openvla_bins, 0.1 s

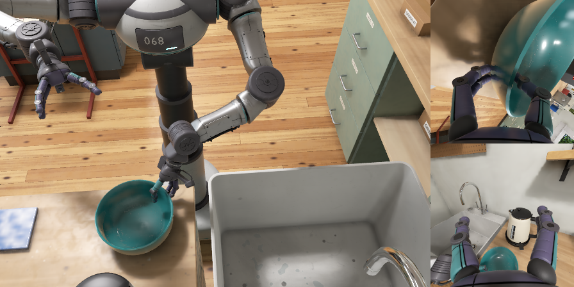R -251 -73 664, 53 70 -47, -84 40 -36, 83, tips 0 -50 96, 8 49 97, -8 49 97. L -133 132 945, -36 84 40, -60 12 -79, 26, tips 0 18 95, 8 -19 96, -8 -19 96. Camera 868, -3 -61 -79

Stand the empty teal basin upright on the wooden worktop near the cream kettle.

128 128 128 128 128 128 255 128 128 128 128 128 128 128 128 128 133 116 121 124 123 130 153 128 131 128 128 126 129 128 127 129
